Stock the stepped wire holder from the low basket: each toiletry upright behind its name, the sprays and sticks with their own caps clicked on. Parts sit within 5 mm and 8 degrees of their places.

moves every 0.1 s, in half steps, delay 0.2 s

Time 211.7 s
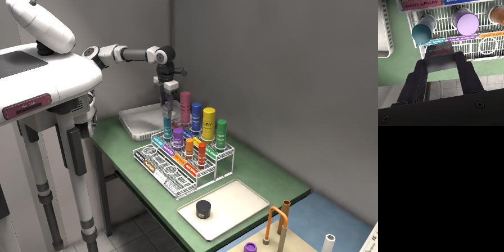C530 R479680584500600500566500425039e400638626

R530534391500506500500e600516491
R533540393498506499500e602514483
R533546398497506501500e604524480
R532558407e604540480
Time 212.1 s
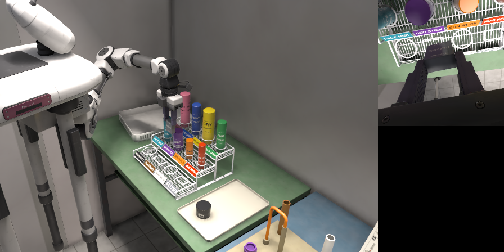C530 R485687562500600500563500422039e419638623

R532570414498504499500e598542474
R534576418
R532576421
R529578434498502499500
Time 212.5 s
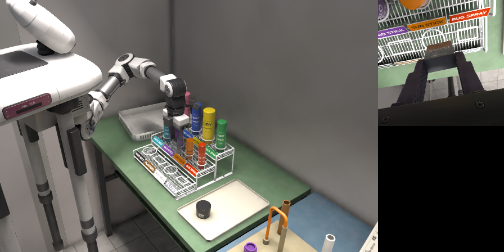C530 R491700543500600500561500420039e439645618

R524580454
R515568476
R505552492
R501528498
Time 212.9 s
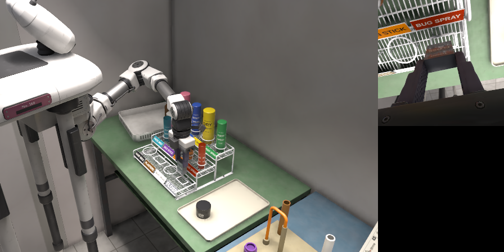C530 R496715533500600500560500420039e450650612

hold
hold
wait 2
R498504499501502498500
R497512498
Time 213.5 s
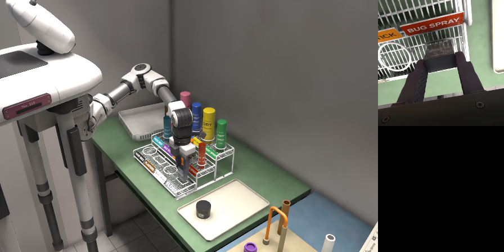C530 R496719533500600500560500420039e451652612

R497528498501502498500
R498538499
R500538500
R502526501
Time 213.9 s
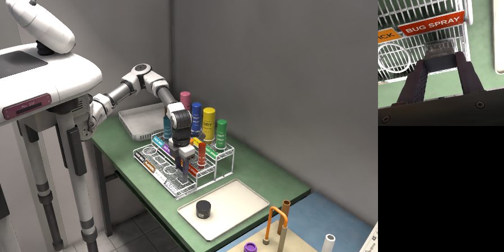C530 R495723532501600500559500419039e452654612

R502514501
hold
R500504500
hold
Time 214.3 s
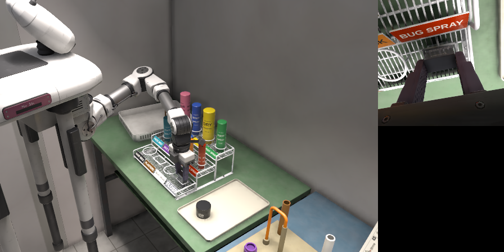C530 R495727533501600500559499419039e452656612

hold
R500500500
hold
hold
hold
R500500500500500500513
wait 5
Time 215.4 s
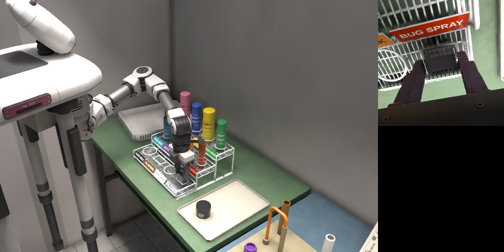C530 R495727533501600500559500419052e452655612

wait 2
R499484502
R495466508
R480446532500498500500
R464440558500494500500
R452440581500492500500
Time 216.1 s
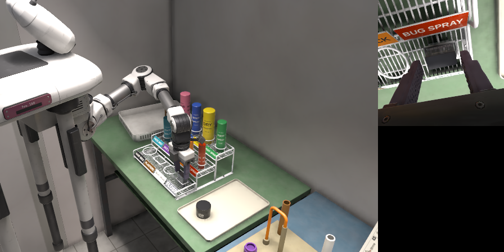C530 R495722534501600500559499419052e449653614

R447446589502492501516
R447448597502490501500
R449448598502488501500
R452448600499488502500
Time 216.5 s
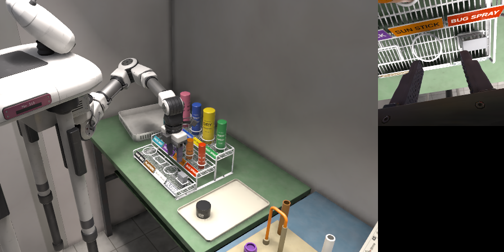C530 R485711550501600500563499422052e428648624

R457450600501488503500
R460450602502488501500
R463448604502486501500
R467450607500486500500
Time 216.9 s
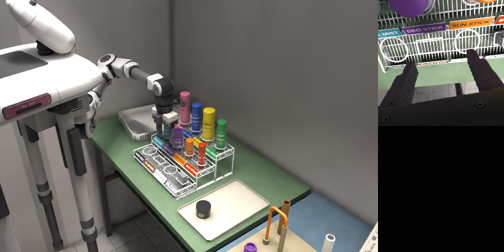C530 R476700570501600500569499428068e404648630

R470456609500486500500
R473472612500486500500
R478486616501484503500e429490489
R483496619501484503500e438474483
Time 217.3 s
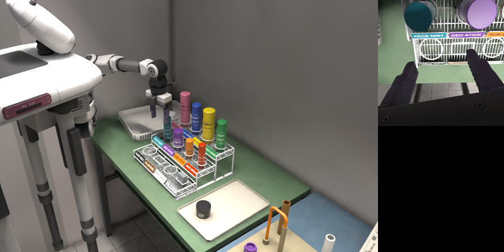C530 R470691591501600500576499435068e387650630

R487502619502484501500e452484487
R493516618503486499500
R498534617501486498500
R506550612500488500500
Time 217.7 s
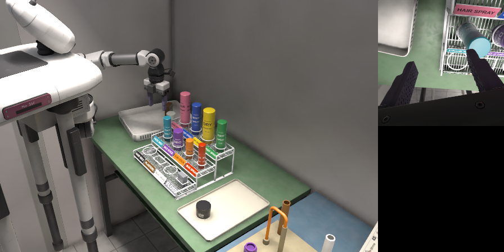C530 R466690615500600500583500444068e377648628

R512560606500488500500
R518566603502488501500
R524566602503488499500
R529566601503490499500
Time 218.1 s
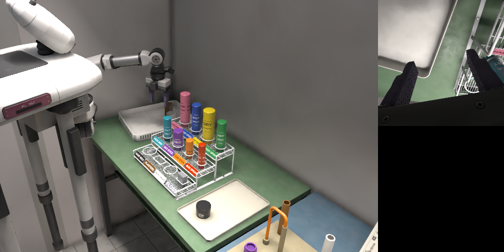C530 R467700637500600499587500451068e378656630

R533564598501490498500
R538564594501492498500
R541564586501492498500
R533558561
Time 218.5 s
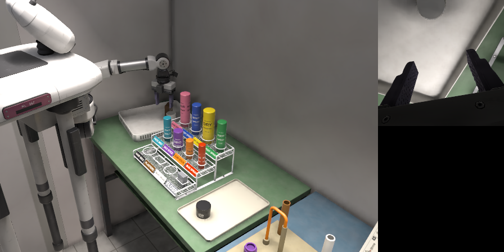C530 R472713657500600499591500458068e386662632

R520548532
R510528511
R504512500
hold
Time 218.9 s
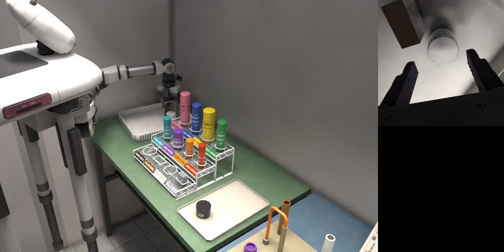C530 R477724668500600499592500460068e392667633

hold
hold
R501510498
R502520497
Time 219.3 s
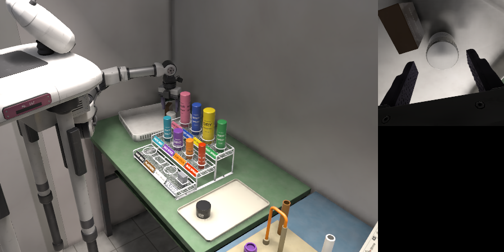C530 R477725667500600500592500460068e392667633

R502532497
R501538498
R500536500
R500526500
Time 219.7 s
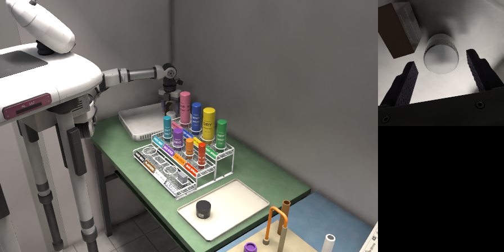C530 R478730667500600500591500460068e392670634

R500514500
hold
hold
R500500500500498500472
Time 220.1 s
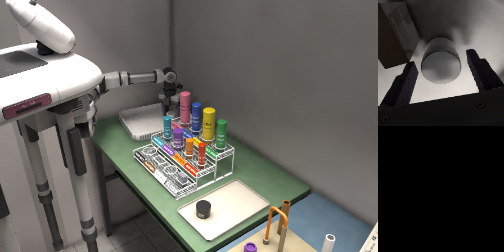C530 R478734667500600500591500460068e392672634

hold
R500500500500500500500
hold
hold
hold
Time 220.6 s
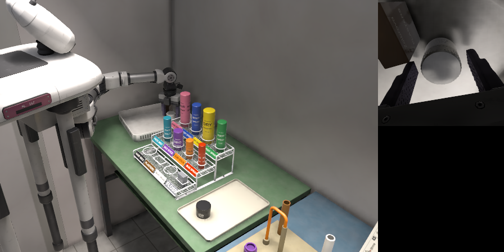C530 R478734667500600500592500460055e392672634

hold
hold
R498482496500500500490
R493466489
R480450464500502500500
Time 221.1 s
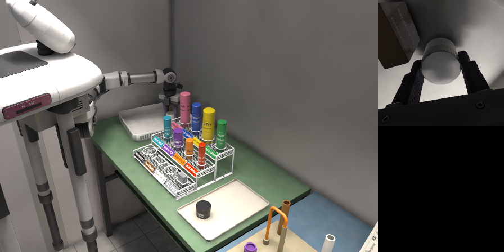C530 R478733667500600500592500460047e392672634

R466448437500506500500
R456448416499508502500
R455454406499508502500
R456458400499508502500
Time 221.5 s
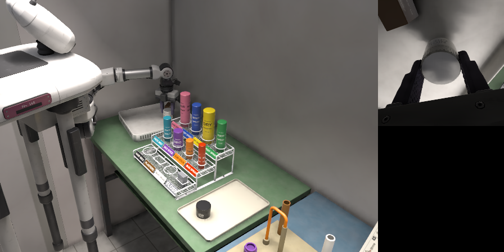C530 R472723656500600500590500457047e383666632

R460460398499510502500
R464458395499510502500
R469460394499510502500
R473460392497510501500
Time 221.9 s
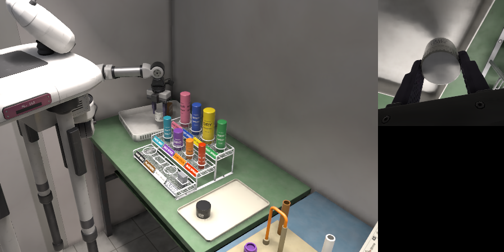C530 R464715636500600501588500452047e373661630

R476462391497512501500
R480472389499512502500
R486484386499512502500
R492496384499512502500
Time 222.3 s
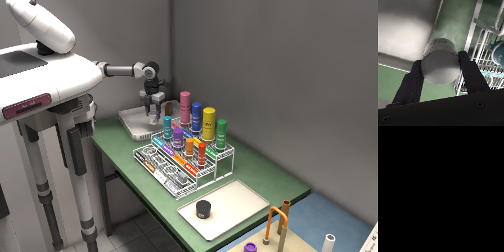C530 R459707615500600501584500445047e369656628

R497500383498514499500
R509502383498514499500
R521502386498512499500
R534510389499512502500
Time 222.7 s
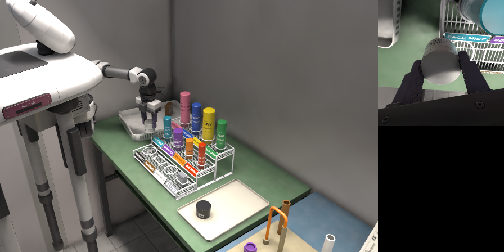C530 R458706592500600501578500438047e375653629

R541516392499512502500
R543522393498512499500
R542524394498510499500
R542526401498510499500
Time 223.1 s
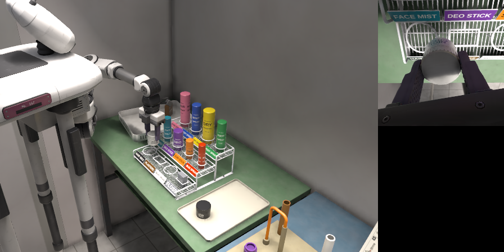C530 R466709570500600501573501432047e398648630

R549526410498508499500
R563532433498508499500
R571536457
R557538481498504499500
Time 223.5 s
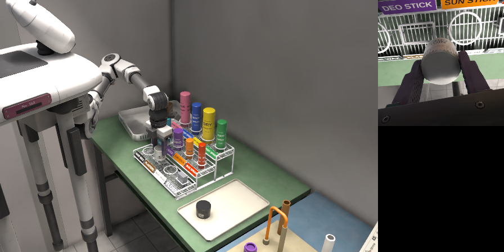C530 R475715553500600500569501427047e422647626

R532536494
R512524500
hold
hold
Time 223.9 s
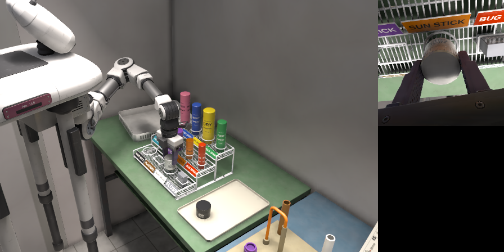C530 R483722550500600500568500426047e431650624

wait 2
R499504502
R497512501
R498526499
R500536500
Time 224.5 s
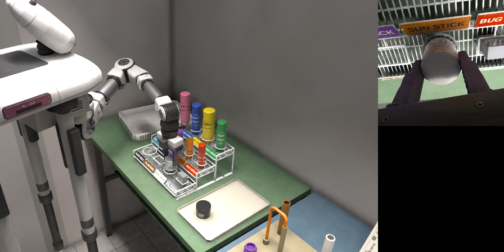C530 R483723550500600500568500426047e431651624

R500536500
R500528500
R500514500
hold
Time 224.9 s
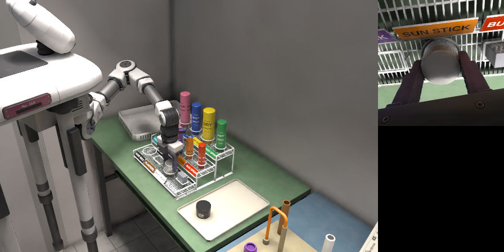C530 R483729550500600500567500426047e432654624

hold
R500500500
hold
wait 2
R500500500500500500513
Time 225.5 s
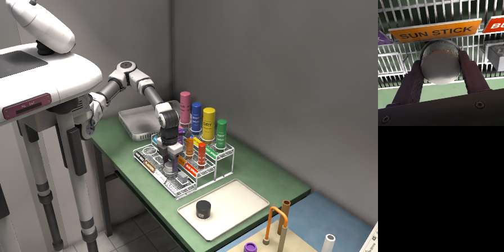C530 R483730550500600500568500426047e432654624

hold
hold
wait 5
R500484500
R502464497
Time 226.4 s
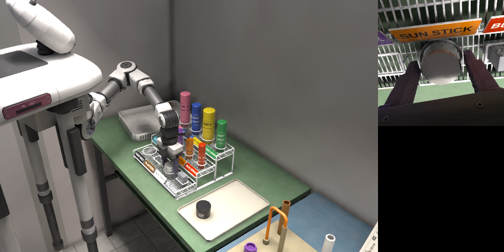C530 R483730550500600500568500426060e432654624

R512442481
R524436461502502501514
R540452431500504500500
R552476412500504500500
